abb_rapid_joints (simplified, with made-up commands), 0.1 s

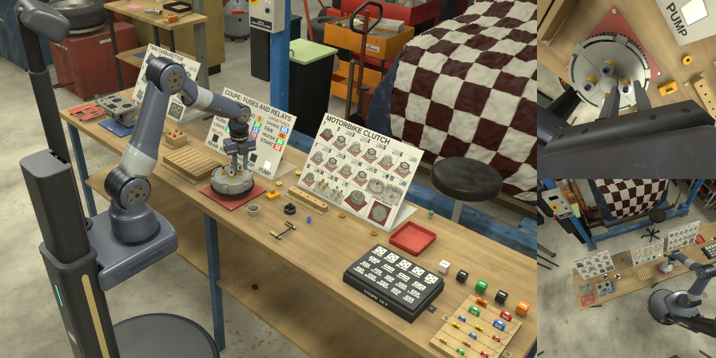R joints 4 34 88 0 57 -70, 508 -31 112, 0 0 -100, 91 -41 0, 27. Torso joints 528. Base. Camera -565 -1216 1099, 60 58 -55, 70 -72 0
MoveAbsJ [3.9,34.2,88.2,0.0,57.5,-69.5], v10, fine, tool0;
g_MoveTo 27.1;
Set_torso [528.3];
Set_base [0.0,0.0,0.0];

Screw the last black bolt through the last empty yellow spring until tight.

MoveAbsJ [3.8,34.2,88.1,0.0,57.6,-84.9], v10, fine, tool0;
g_MoveTo 0.1;
Set_base [-0.1,-0.1,0.0];
